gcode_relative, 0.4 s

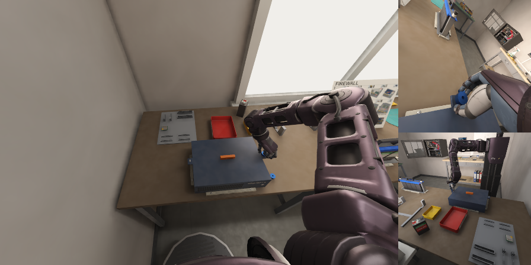R 417 -397 103, 0 0 -100, -73 -69 0, 28, tips 13 19 104, 20 59 106, 5 59 105, -8 33 55, -18 33 50. Base. Head -12 48. Camera 129 -19 652, 65 -14 -74, -21 -98 0

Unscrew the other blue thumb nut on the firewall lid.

G91 G1 X0.7 Y-0.5 Z0.8 A0.0 B0.0 C0.0 S20.6
M100 (thumb) -0.2 3.8 0.0
M100 (index) 0.0 -6.3 0.0
M100 (middle) 0.0 -5.1 0.0
